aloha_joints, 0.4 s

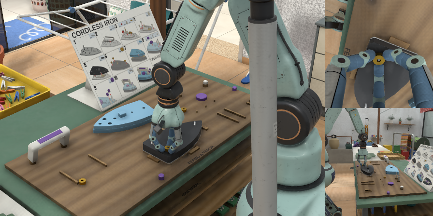R joints -10 16 134 -4 23 20, 324 58 62, 1 0 -100, 99 -13 1, 16, tips 0 -15 147, 13 8 147, -14 8 147. Torso joints 281. Base. Camera -476 990 912, 57 -65 -50, -75 -66 0
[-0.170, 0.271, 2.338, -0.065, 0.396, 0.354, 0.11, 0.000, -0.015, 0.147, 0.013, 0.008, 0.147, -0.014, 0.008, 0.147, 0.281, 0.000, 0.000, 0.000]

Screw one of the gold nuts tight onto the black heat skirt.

[-0.171, 0.272, 2.337, -0.068, 0.398, 1.265, 0.01, 0.000, -0.012, 0.145, 0.010, 0.006, 0.145, -0.011, 0.004, 0.145, 0.281, 0.000, 0.000, 0.000]
